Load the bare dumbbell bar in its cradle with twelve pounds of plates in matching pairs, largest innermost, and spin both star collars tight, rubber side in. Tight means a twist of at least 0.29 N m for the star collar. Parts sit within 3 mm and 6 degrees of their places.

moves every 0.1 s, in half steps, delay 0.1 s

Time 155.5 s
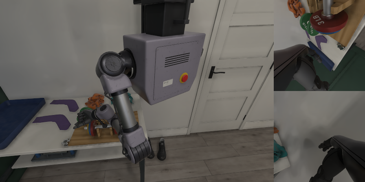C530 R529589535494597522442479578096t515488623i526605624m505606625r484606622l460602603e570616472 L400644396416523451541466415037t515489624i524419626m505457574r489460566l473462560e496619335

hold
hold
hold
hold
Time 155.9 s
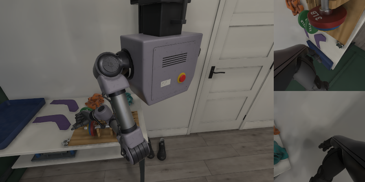C530 R527589535494597522441479578096t515488623i526605624m505606625r484606622l460602603e567616472 L399645394417523450541466415037t515489624i524419626m505457574r489460566l473462560e495619335

hold
hold
L482498508508498493500
L462496517515496486500
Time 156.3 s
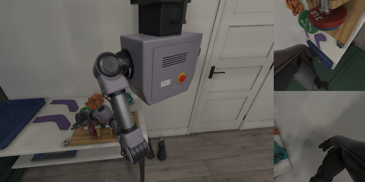C530 R526589535494597522441479578096t515488623i526605624m505606625r484606622l460602603e567616472 L399644394417523450541466415037t515489624i524419626m505457574r489460566l473462560e495619335

L448494525520496482500
L444498528524494479500
L444504525525494477500
L446510524526494478500
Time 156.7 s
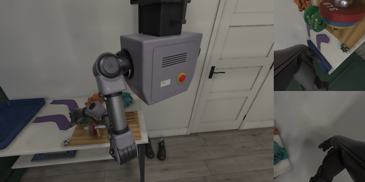C530 R526589535494597522441479578096t515488623i526605624m505606625r484606622l460602603e567616472 L389645399422540452541474412037t515489624i524419626m505457574r489460566l473462560e481623337

L457522519525494477500
L469534514525494477500
L473546510527494477500
L480556507527494477500
